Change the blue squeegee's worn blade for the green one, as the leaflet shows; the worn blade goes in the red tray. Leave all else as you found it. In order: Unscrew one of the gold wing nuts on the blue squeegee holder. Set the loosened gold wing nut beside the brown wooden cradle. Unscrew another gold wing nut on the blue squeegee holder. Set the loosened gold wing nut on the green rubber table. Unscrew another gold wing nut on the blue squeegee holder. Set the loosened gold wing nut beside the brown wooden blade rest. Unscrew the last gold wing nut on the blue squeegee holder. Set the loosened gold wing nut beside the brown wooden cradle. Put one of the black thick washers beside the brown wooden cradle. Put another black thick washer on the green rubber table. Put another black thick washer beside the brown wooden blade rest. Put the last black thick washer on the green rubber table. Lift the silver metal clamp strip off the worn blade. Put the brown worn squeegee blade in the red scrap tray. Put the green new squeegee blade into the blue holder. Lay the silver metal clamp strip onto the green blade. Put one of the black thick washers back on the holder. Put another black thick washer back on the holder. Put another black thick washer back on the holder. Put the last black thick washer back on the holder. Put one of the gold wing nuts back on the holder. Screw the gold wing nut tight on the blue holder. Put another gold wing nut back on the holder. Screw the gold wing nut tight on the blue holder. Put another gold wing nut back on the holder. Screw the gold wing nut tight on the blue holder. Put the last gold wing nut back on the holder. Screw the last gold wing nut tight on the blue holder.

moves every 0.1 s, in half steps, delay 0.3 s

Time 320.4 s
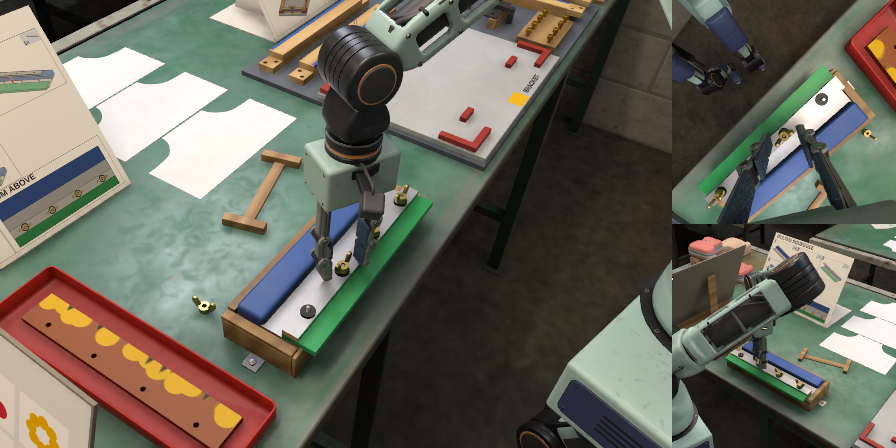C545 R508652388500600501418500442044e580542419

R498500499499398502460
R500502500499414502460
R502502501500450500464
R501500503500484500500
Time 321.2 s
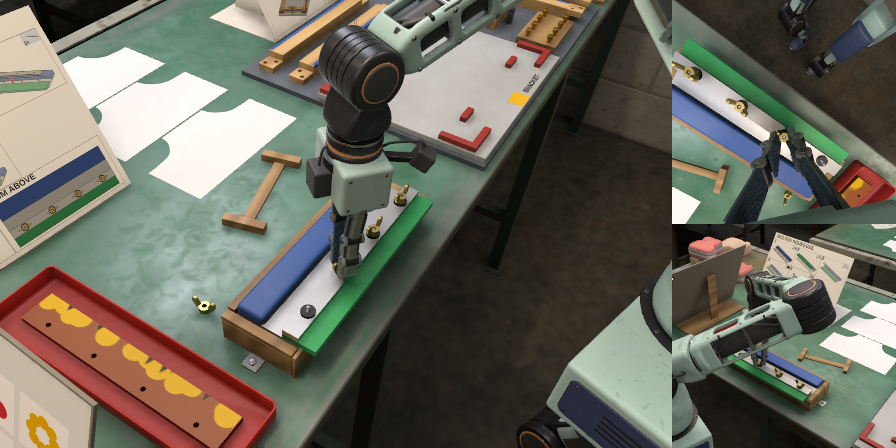C545 R508652388500600499533500406014e583554426

R499500502500544500500e496492494
R499500502501588498500
R499500502501602498500e493472484
R499500502501604498500
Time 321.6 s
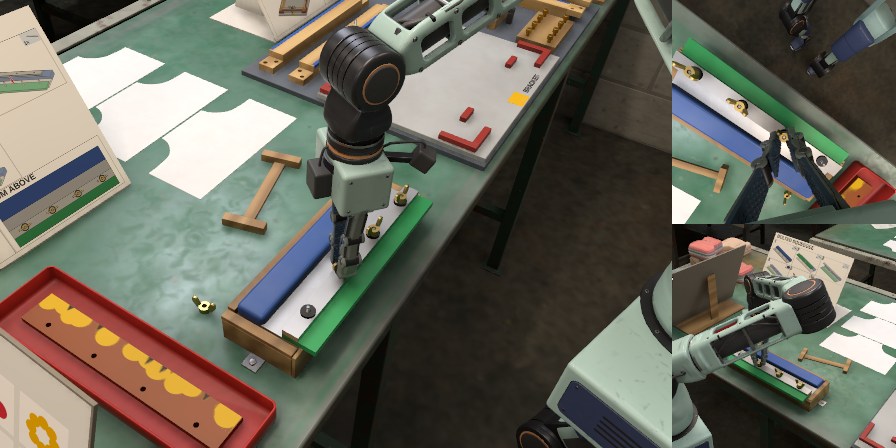C545 R508652388500600500529500404014e582554426

R499500502502604501500e493468480
R499500502503604499500
R499500502501604498500
R499500502501606498500e491466475
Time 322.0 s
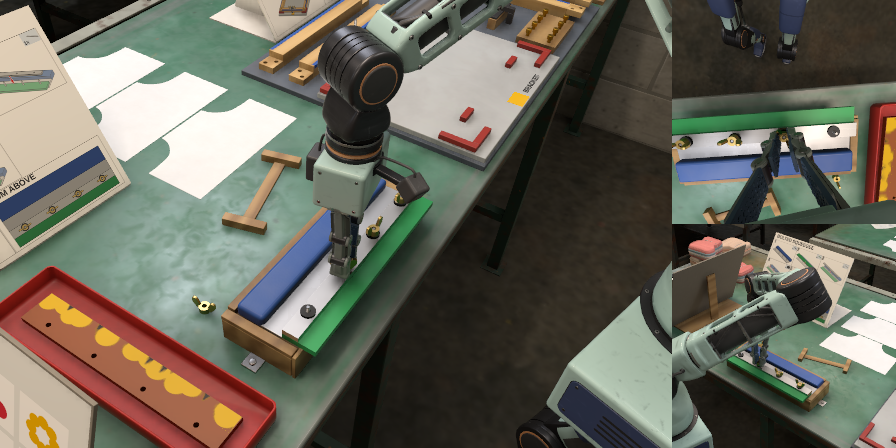C545 R508652388500600500455500411014e581548423

R499500502503606499500
R499500502503604499500e489466472
R499500502503604499500
R499500502501600498500
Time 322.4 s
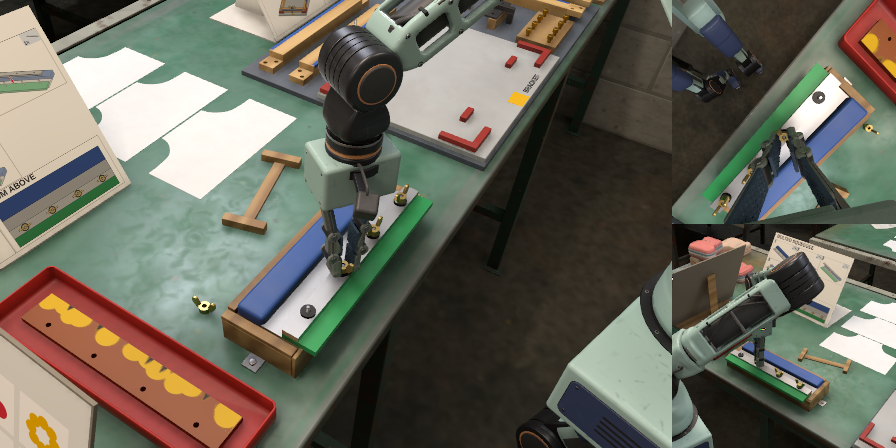C545 R508652388500600500405500468014e580541418

R499500502501578498500e490476477
R499500502501558498500
R500500500500546500500
R500500500502544501500
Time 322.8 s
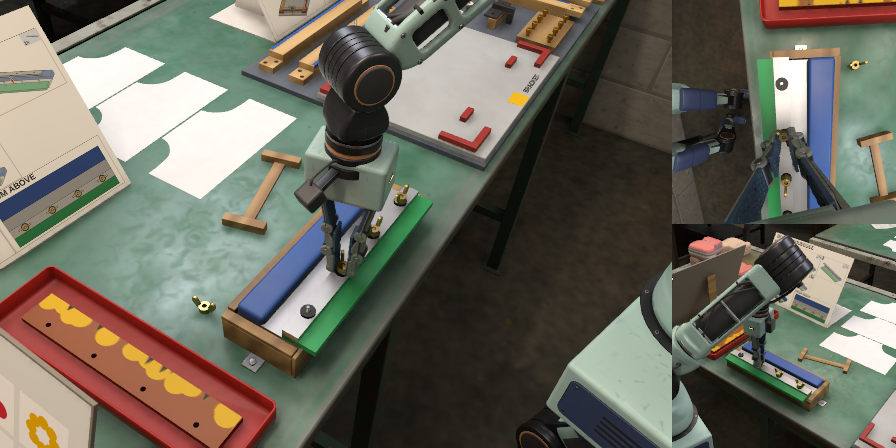C545 R508652388500600500408500540014e577534412

R500500500503542499500
R500500500501542498500e495490490
R500500500500532500500
R500500500500522500500
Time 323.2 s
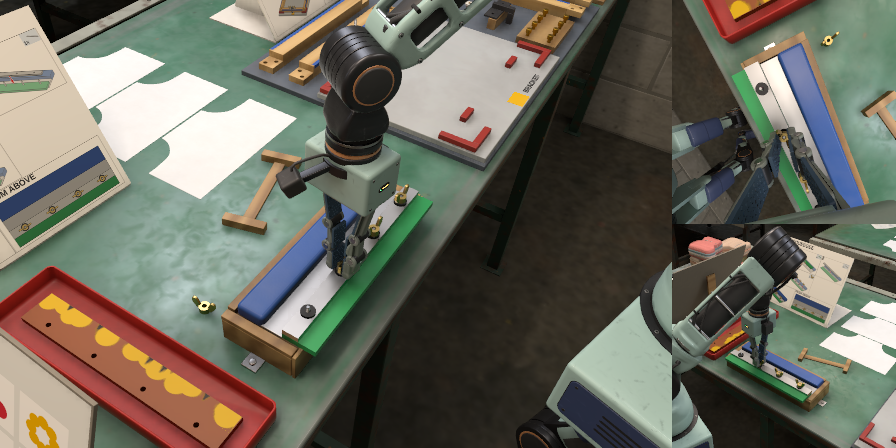C545 R508652388500600500427500569014e576530408

R500500500500518500500
R500500500500516500500
R500500500500516500500
R500500500500518500500
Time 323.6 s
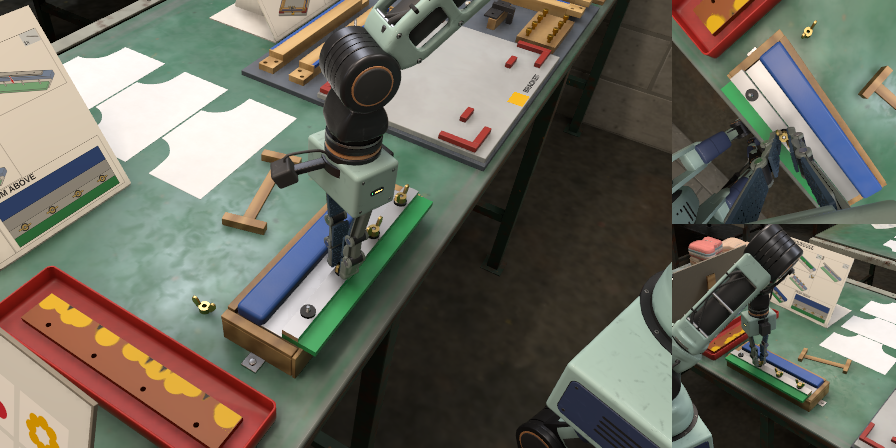C545 R508652388500600500443500582014e575529406

R500500500500518500500
R500500500500516500500
R500500500500516500500
R500500500500496500500
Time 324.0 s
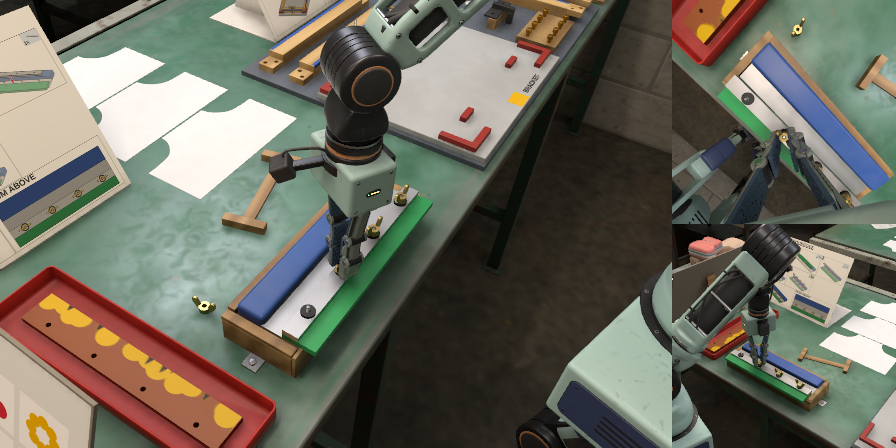C545 R508652388500600500451500587014e575528405

hold
R500500500500496500500
hold
hold
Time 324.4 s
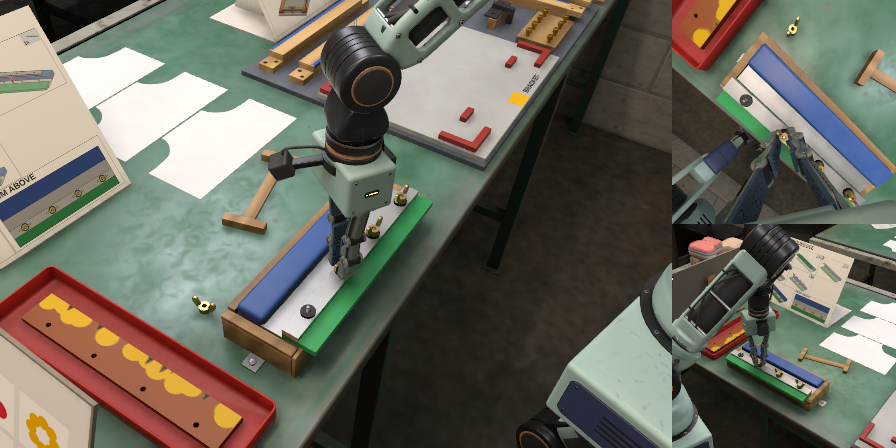C545 R508652388500600500454500589014e575527404

R500500500500500500526
hold
hold
hold
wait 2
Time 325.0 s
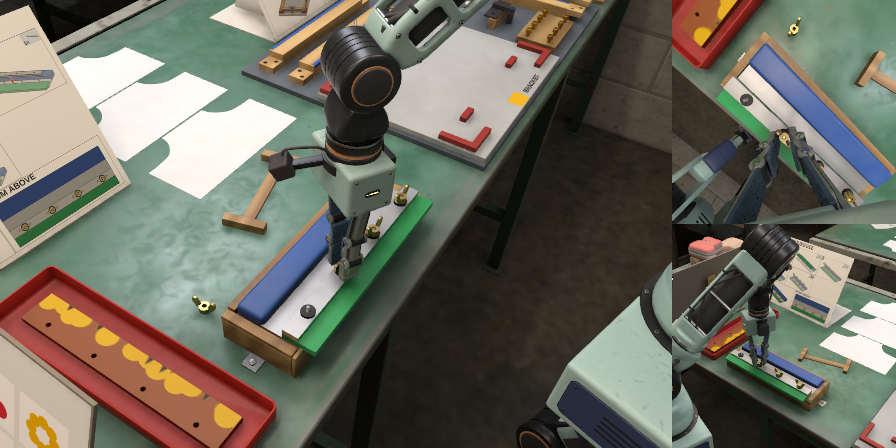C545 R508652388500600500454500589023e575527404

R500492500
R500476500
R494464500500502500496
R475466497500508500500
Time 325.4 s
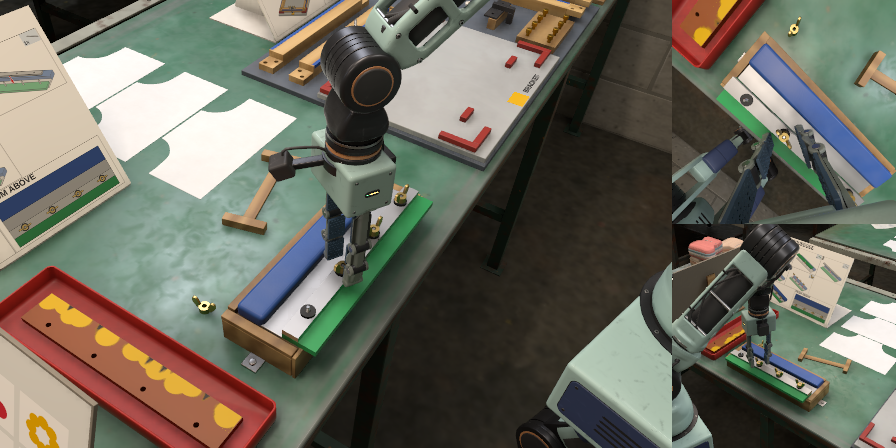C545 R508652388500600500453500588040e575527404

R451476494500516500500
R420490490501524498500
R399498488501532498500e422538497
R389500487500534500500
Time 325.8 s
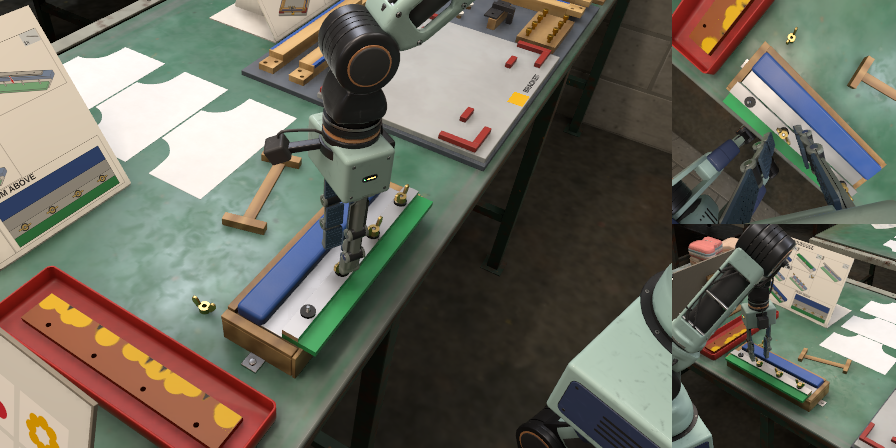C545 R506646387499600500456500590036e576525402

R387502488499536502500
R385506487499536502500
R397522488502532501500
R426554492502524501500
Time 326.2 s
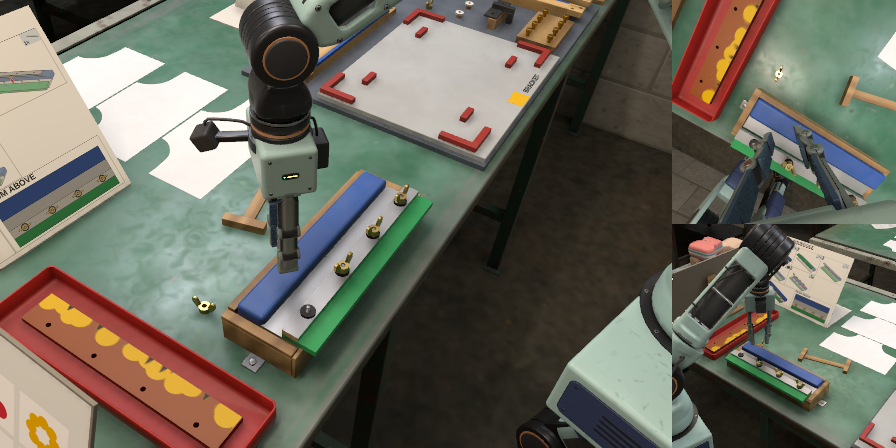C545 R486644385501600500476500597036e561532401

R453574494501516503500e451558494
R478568500e475542503
R496550500501502503500e488526504
R500530500
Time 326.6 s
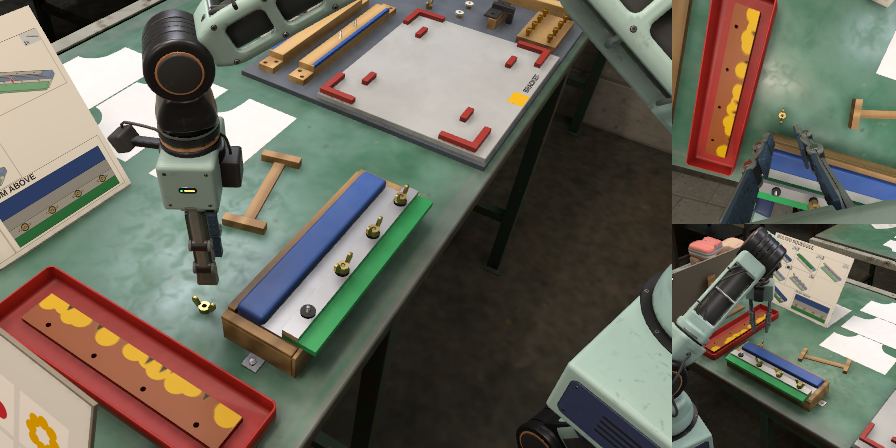C545 R464650382502600499500501600036e542545395

R502520501
hold
hold
hold
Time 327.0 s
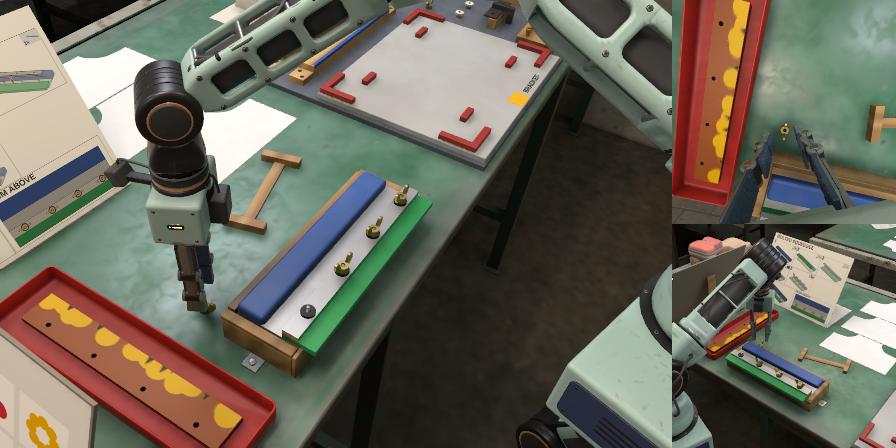C545 R461662382501600500504500600036e538552396

R500500500500522500500
R502502501500544500500
R502508501500550500500
R502516501500544500500
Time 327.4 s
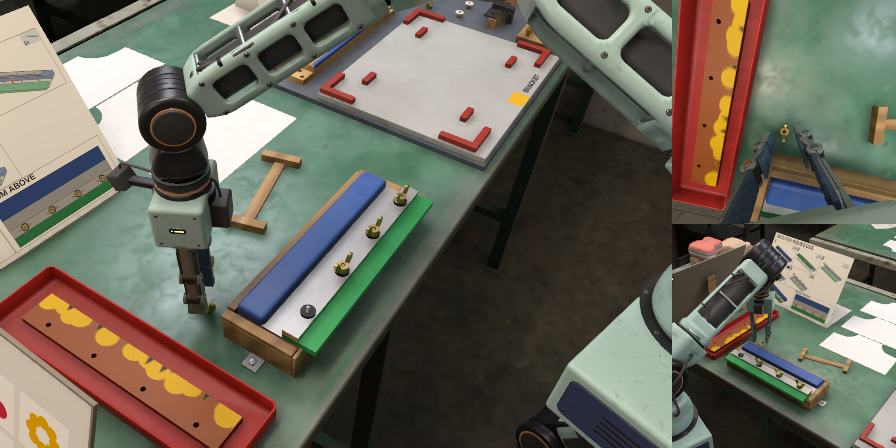C545 R461663382500600500503500600036e538552396

R501524498500528500500
R501528498
R502522501
R499512502500500500464
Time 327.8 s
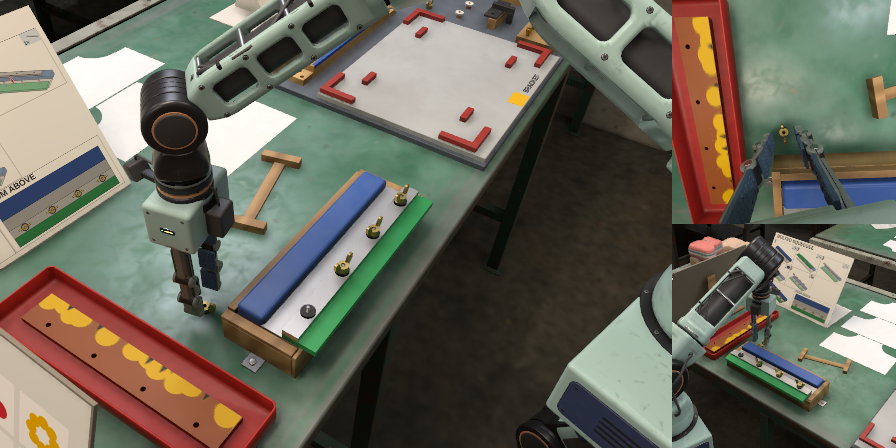C545 R462665382500600500536500593036e537551393

hold
hold
hold
hold
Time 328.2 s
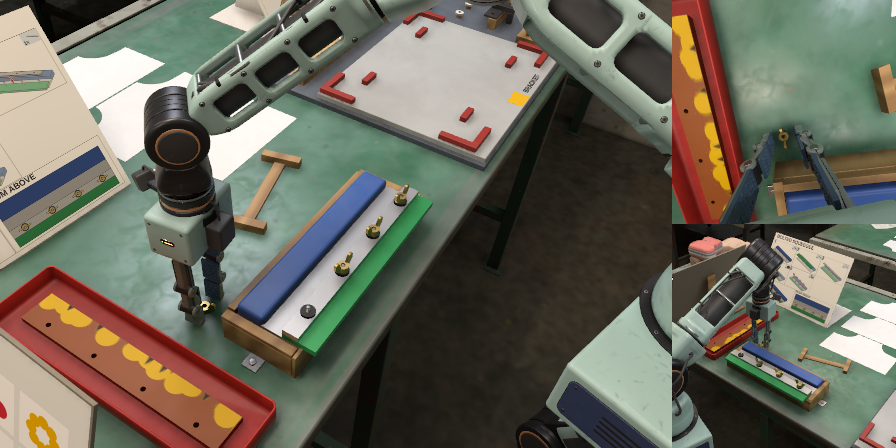C545 R462669382500600500541500591035e535553393

R500500500
hold
hold
R500496500
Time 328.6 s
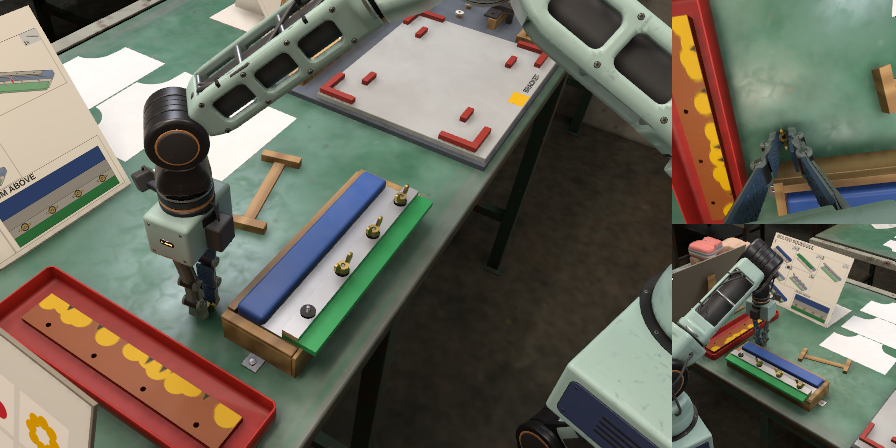C545 R462669382500600500541500591015e535553393

R500486500
R500464500e512482503
R503440499500498500500e520470504
R510412497500488500500e530454501
R517400494500472500500e539446500
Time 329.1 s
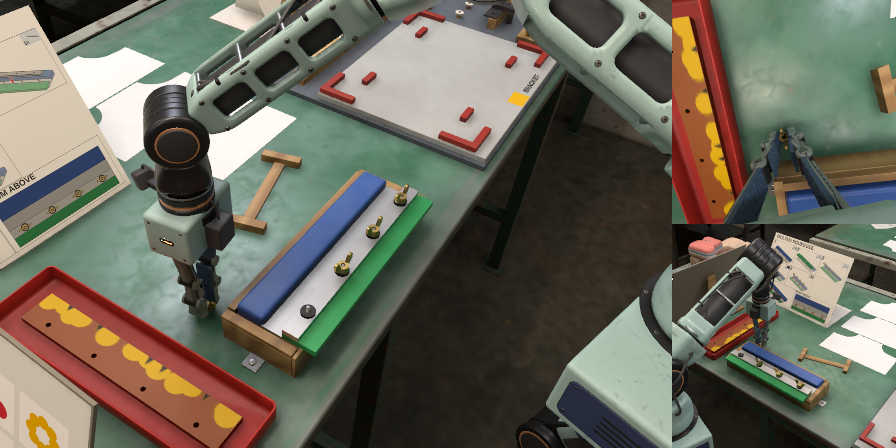C545 R461668382500600500540500591015e536552393

R537420487500438500500e546452509
R557456480499406497500e550466522
R567480477499390497500e548478530
R567494477500390500500e546488531
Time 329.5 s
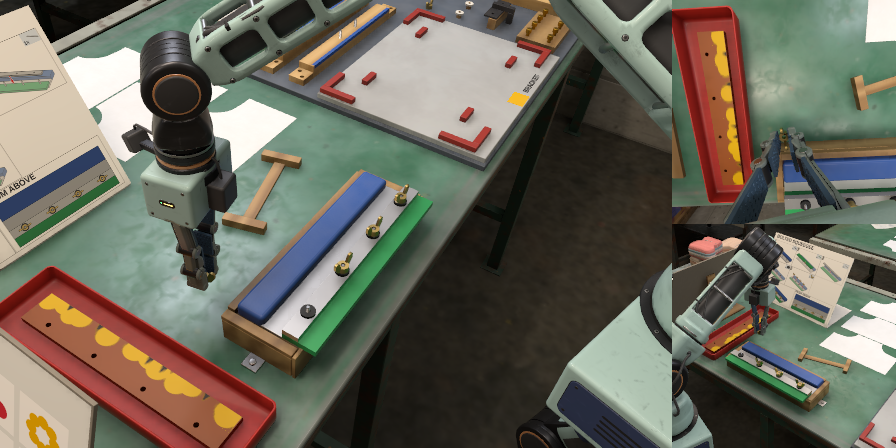C545 R463650382499600500530500595015e543542393

R565502476500390500500e543494532
R567502477499390497500e541498531
R567502477499388497500e541500533
R564504478498392499500e539506532
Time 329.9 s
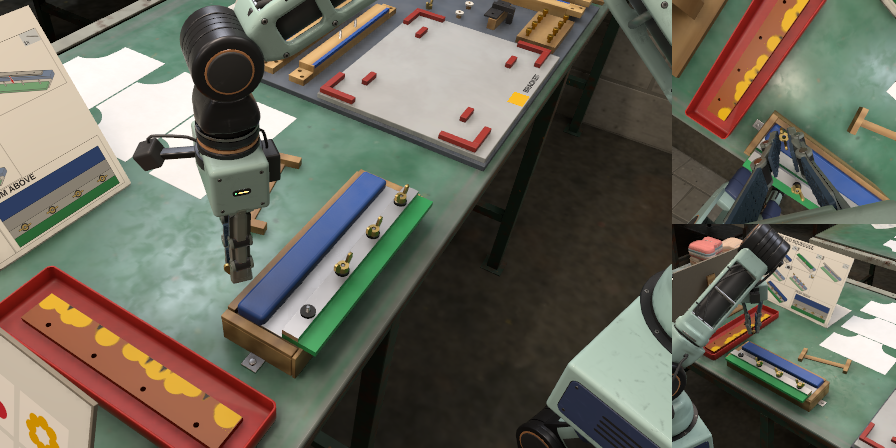C545 R477644377499600500455499589015e554536399

R552512482500412500500e528510528
R540522486501432498500
R520520493499462497500
R505514498
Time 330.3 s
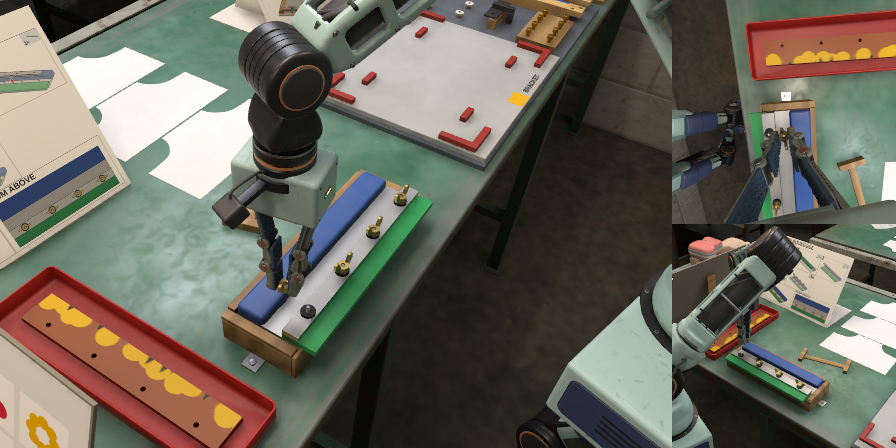C545 R492644372499600500404499527015e563536406

hold
hold
R500500500
hold
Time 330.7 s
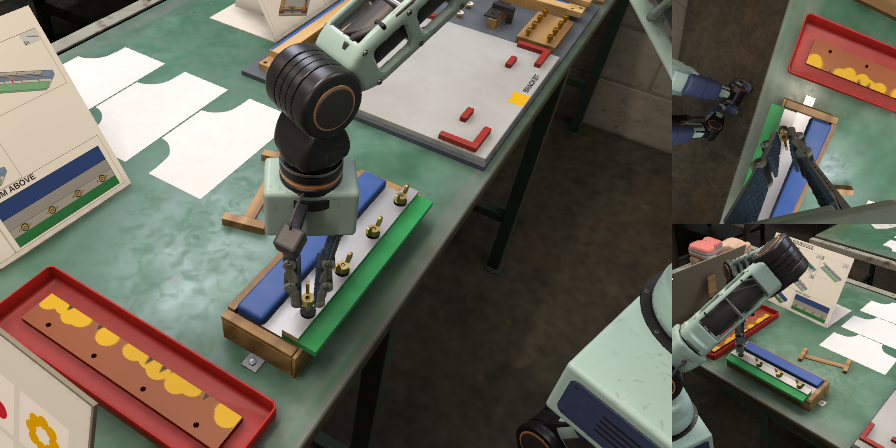C545 R497648370500600500400500495015e565538409

hold
R502502501
R502506501
R500508500
R500510500
R500510500
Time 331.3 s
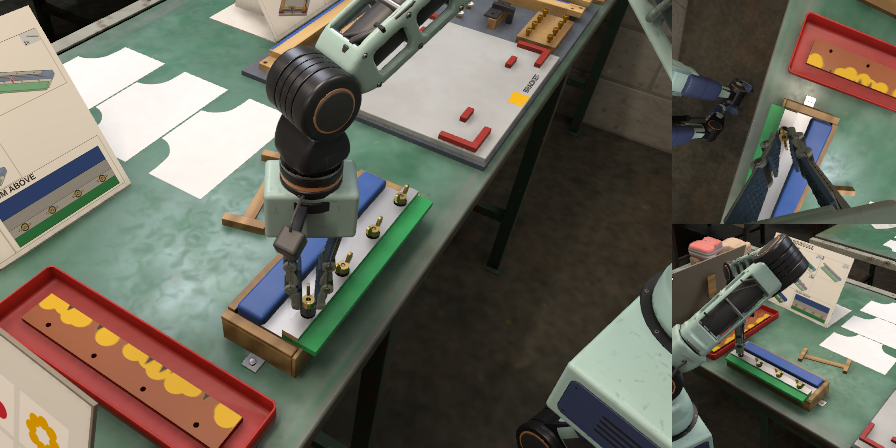C545 R497649370500600500400500495015e564538409

R500510500
hold
hold
R500502500500546500500
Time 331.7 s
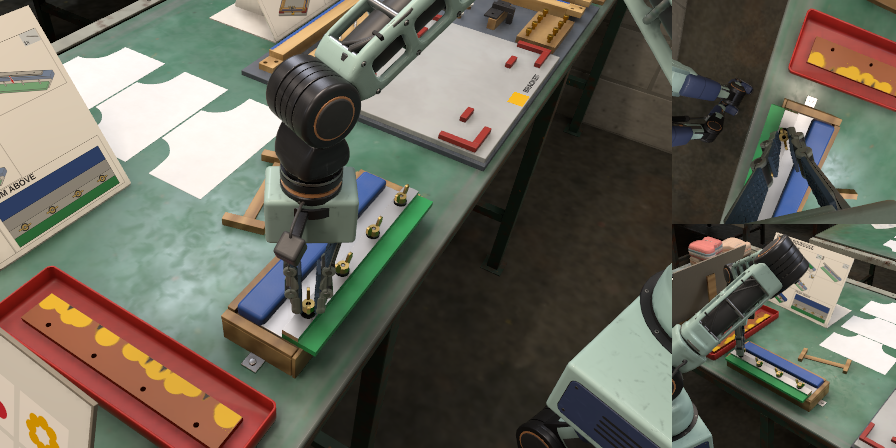C545 R497651370500600500400500495015e564539409

R500504500502590501500e497472475
R500504500502604501500
R500504500500608500500
R500504500500610500500e493470463
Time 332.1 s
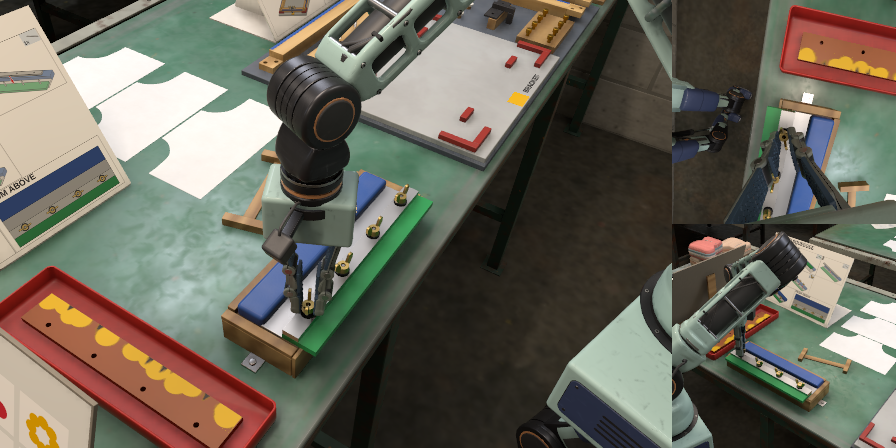C545 R497651370500600500400500510015e563538408

R500504500501610498500
R500504500501610498500
R500504500500608500500e491474462
R500504500500610500500
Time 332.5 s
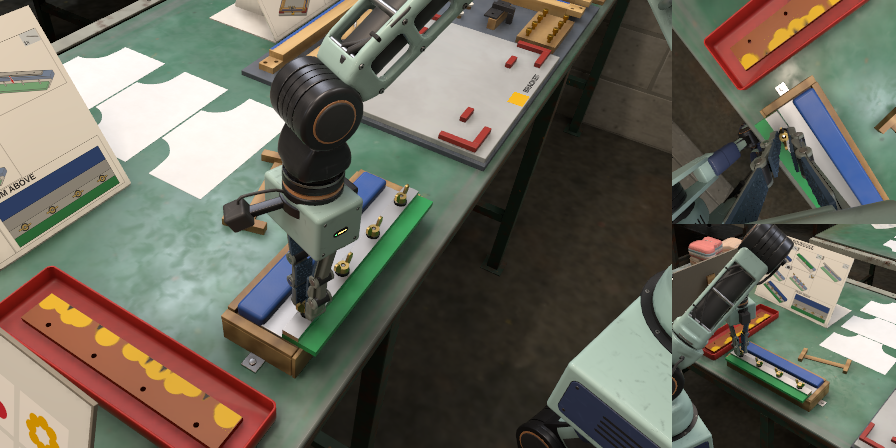C545 R497651370499600500446500584015e562531401

R500504500500610500500
R500504500501608498500
R500504500501606498500e490486464
R500504500501610498500
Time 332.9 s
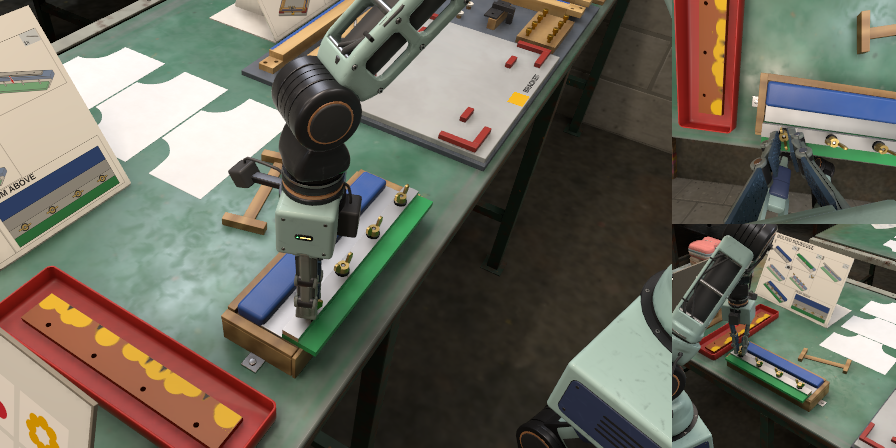C545 R497651370499600500525500597015e561525392

R500504500500610500500
R500504500503608499500
R500504500501608498500e489490463
R500504500500610500500
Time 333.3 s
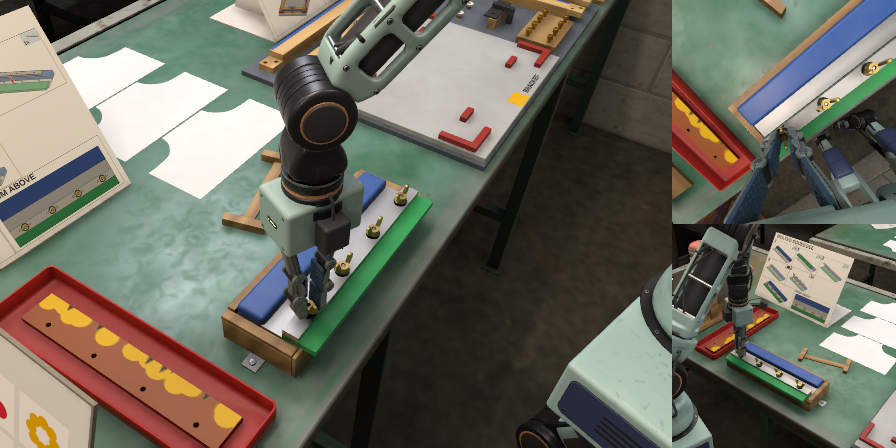C545 R497651370500600500588500547015e559521384

R500504500500608500500
R500504500501610498500e489494468
R500504500501600498529
R500504500501558498500
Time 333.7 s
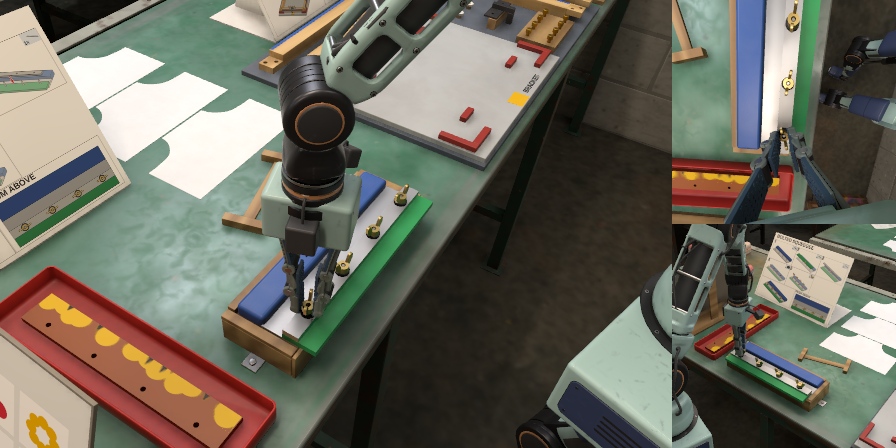C545 R497651370499600500595500468015e558518375

R500504500501506498500
R500500500500448500500
R500500500500404500500
R500500500500386500500e511508539
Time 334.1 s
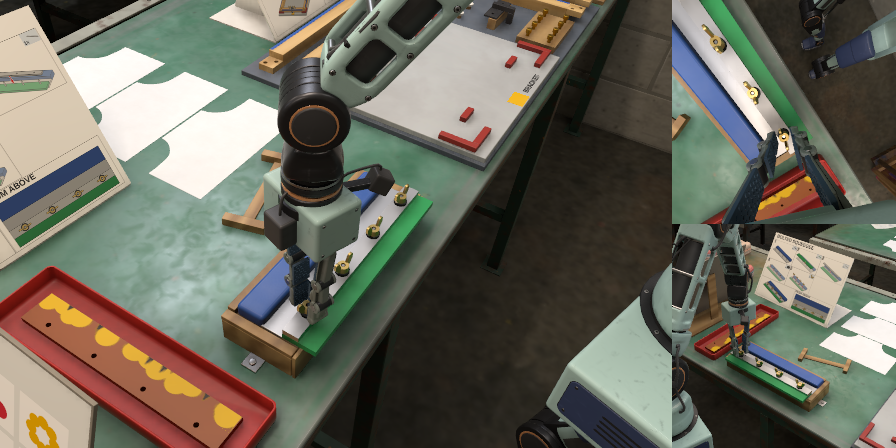C545 R497652370500600500563500423030e556517369

R500500500499384502500
R502500501499382502500
R500500500500384500500e507514542
R498500499500384500500
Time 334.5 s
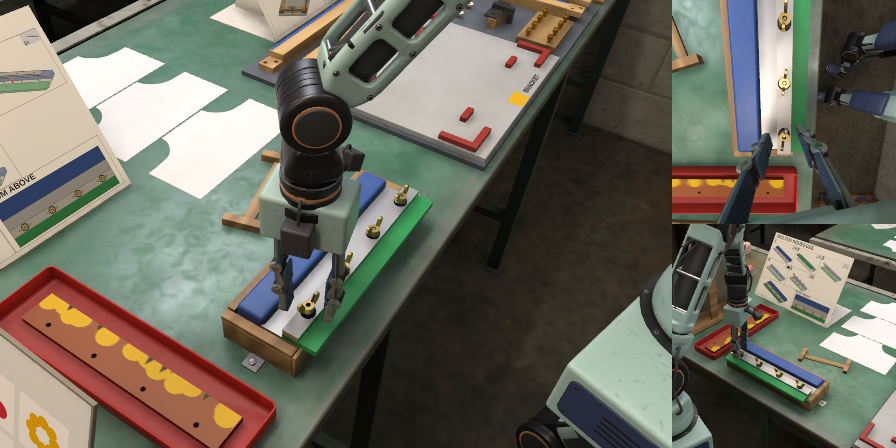C545 R497652370500600500599500483044e557518374

R497500501498384499500
R500500500498382499500e508522546
R500500500500384500500
R502502501500384500500e510526547
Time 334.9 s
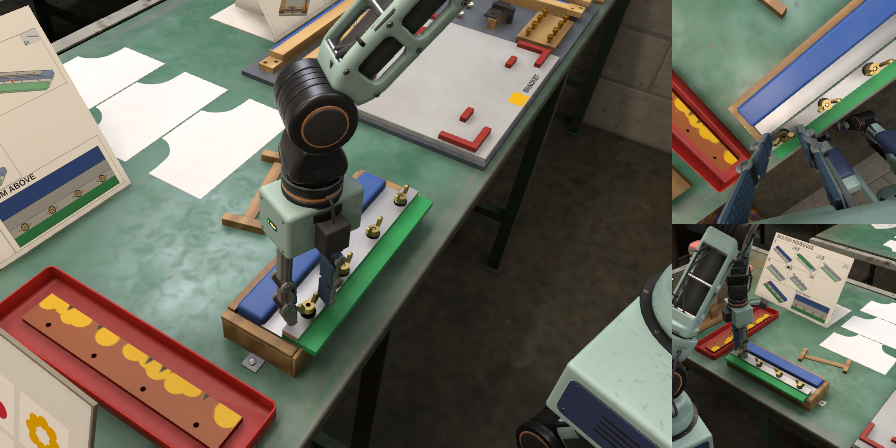C545 R497652370500600500575500566044e559521383

R501502498500382500500
R500500500500384500500
R500500500500384500500e508532544
R500500500498386499500
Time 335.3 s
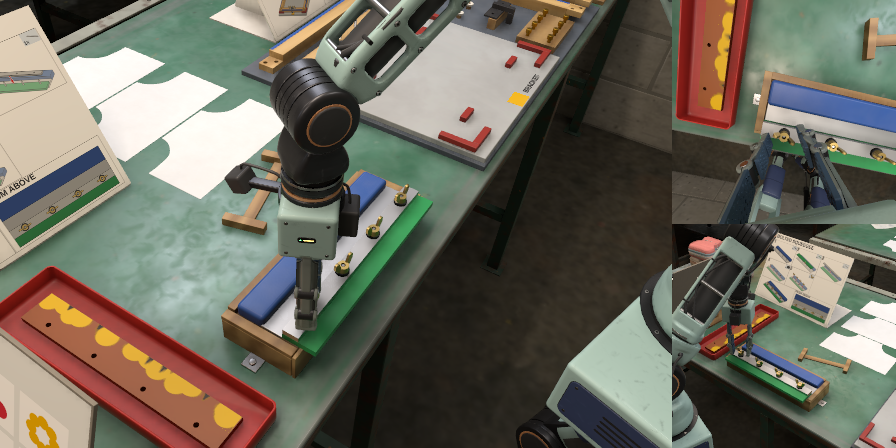C545 R497652370500600500496500600044e561526393

R499500502498384499500
R498500499499384502500e507536537
R501500498499384502500
R502502501500386500500
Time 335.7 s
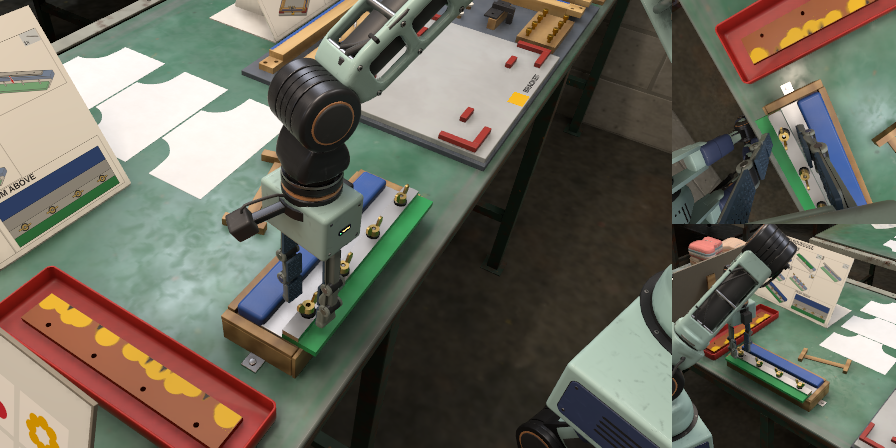C545 R497652370500600500420500560044e562533403

R500502500500384500500e502540533
R500500500500384500500
R499500502500384500500
R500500500500382500500e501538524
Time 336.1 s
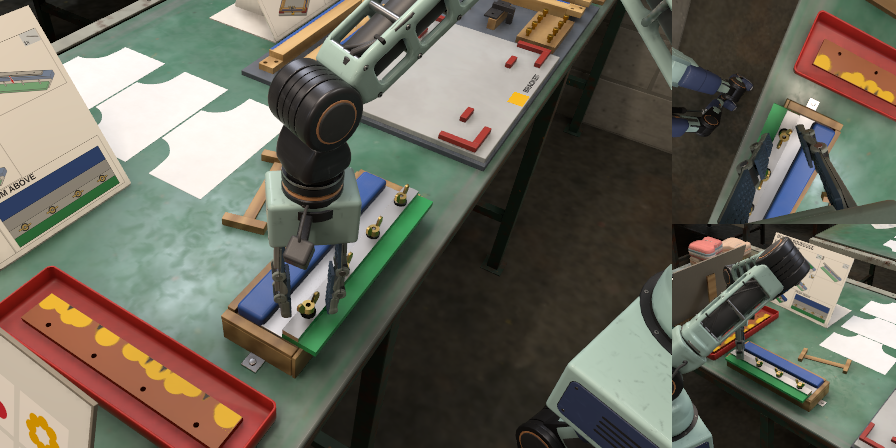C545 R497652370500600500403500475044e564540410

R500500500500384500500
R500500500499382502500e503536520
R501500498499386502460
R500502500500396500460e500532515
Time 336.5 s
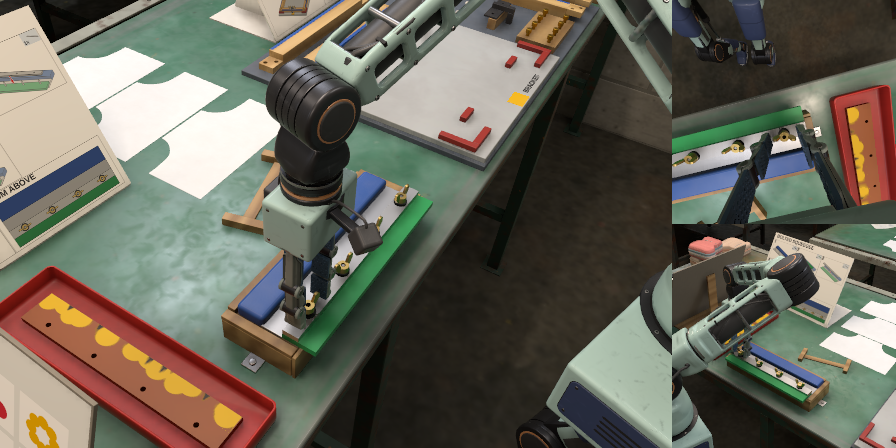C545 R497652370500600500458500409044e564549416

R499500502500414500460
R500500500500450500465
hold
R500502500500498500500
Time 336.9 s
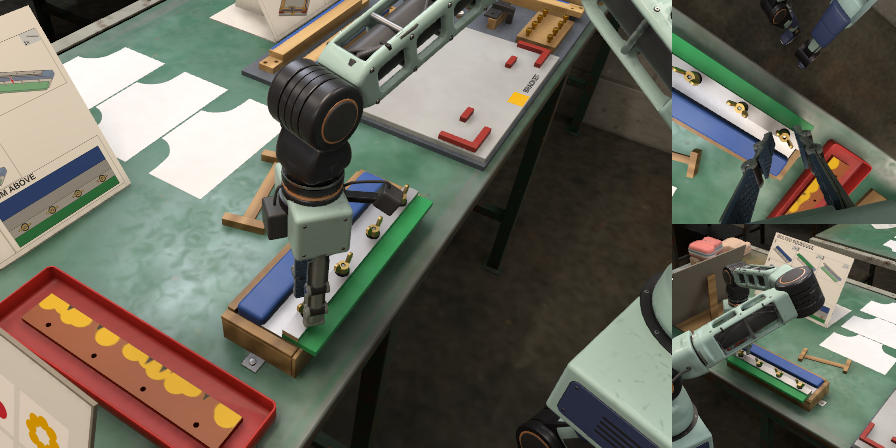C545 R497652370500600500537500407029e565556420

hold
hold
hold
R500502500500550500500e498490495
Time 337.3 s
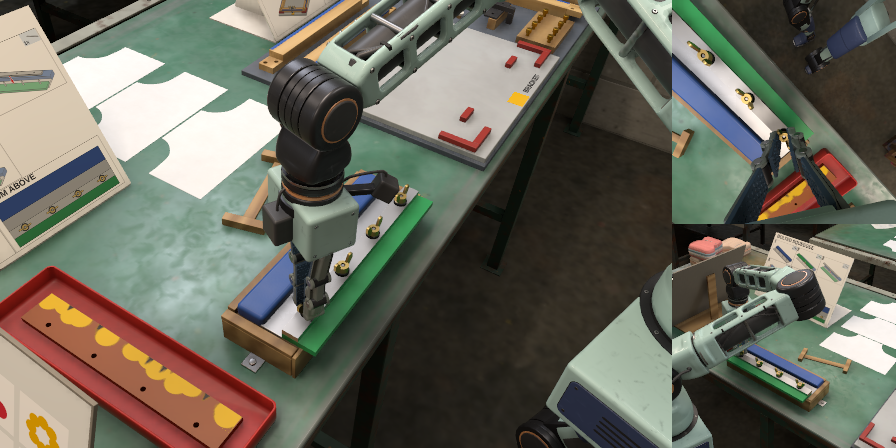C545 R497652370500600500550500413014e565557421

R500502500501598498500
R500502500501614498500e498470484
R500502500500614500500
R500502500502614501500e498466482
R499502502503614499500
